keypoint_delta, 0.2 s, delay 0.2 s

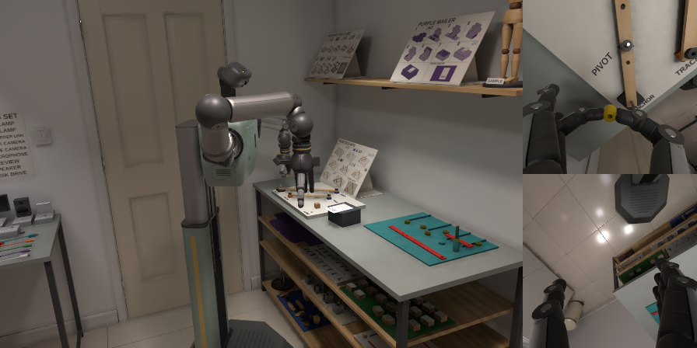R 113 449 1317, 0 100 -1, 19 1 98, 126, tips 0 -75 145, 23 74 147, 0 74 147, -23 74 147. L 112 700 2420, 2 100 3, -51 3 -86, 11, tips 0 15 128, 23 -79 145, 0 -13 130, -23 -78 145. Base. Camera 800, -1 27 96, 100 5 0

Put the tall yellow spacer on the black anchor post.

R500500500 L471514477505499510499500487t500489494i500499500m500518489r500499500 B500500500
